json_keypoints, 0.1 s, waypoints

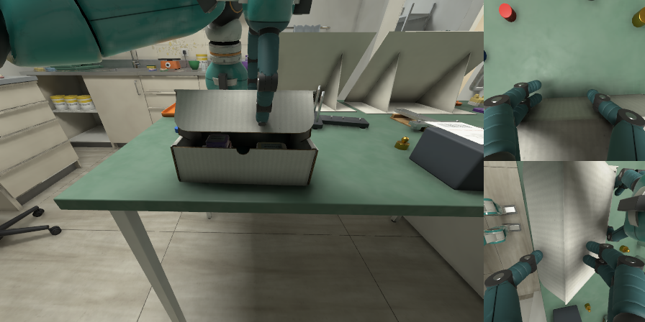R 473 -29 140, 19 1 -98, 98 -2 19, 64, tips 0 -42 146, 12 41 147, -12 37 146. L 615 29 47, 21 -1 -98, -15 -99 -3, 70, tips 0 44 146, 12 -43 146, -12 -43 147. Base. Head 0 32. Camera 198 0 201, 85 0 -52, 0 -100 0
{"right": {"points": [450.5, -30.2, 258.0, 432.1, -28.8, 132.3, 514.4, -30.1, 148.2], "thumb": [0.0, -42.2, 145.7], "index": [11.5, 40.8, 146.5], "middle": [-11.5, 36.6, 146.3]}, "left": {"points": [590.7, 29.2, 164.1, 608.4, -15.7, 45.5, 622.2, 72.7, 47.9], "thumb": [0.0, 43.9, 145.5], "index": [11.5, -42.7, 146.4], "middle": [-11.5, -42.7, 146.6]}, "base": [0.0, 0.0, 0.000], "head": [-0.002, 0.550]}

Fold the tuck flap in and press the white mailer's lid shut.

{"right": {"points": [420.0, -26.4, 237.6, 442.6, -26.2, 114.5, 505.9, -29.4, 146.6], "thumb": [0.0, -33.5, 145.2], "index": [11.5, 34.9, 146.5], "middle": [-11.5, 32.0, 146.3]}, "left": {"points": [590.3, 28.3, 164.4, 607.0, -17.3, 45.8, 622.2, 71.5, 48.1], "thumb": [0.0, 44.0, 145.5], "index": [11.5, -43.0, 146.4], "middle": [-11.5, -43.1, 146.7]}, "base": [-0.1, -0.2, 0.000], "head": [0.013, 0.550]}
